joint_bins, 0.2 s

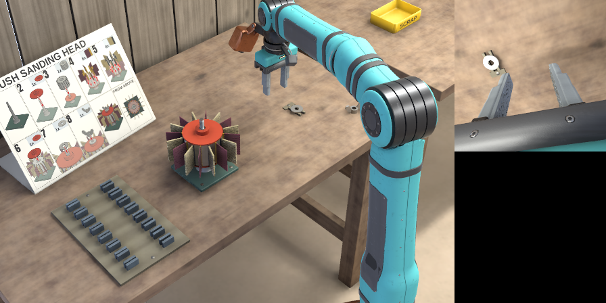R joints 15 3 99 1 78 -15, 661 -154 937, 0 1 -100, -1 100 1, 50. Camera -521 830 2025, 62 -43 -65, -59 -81 -3

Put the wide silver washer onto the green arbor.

141 136 130 128 118 107 117
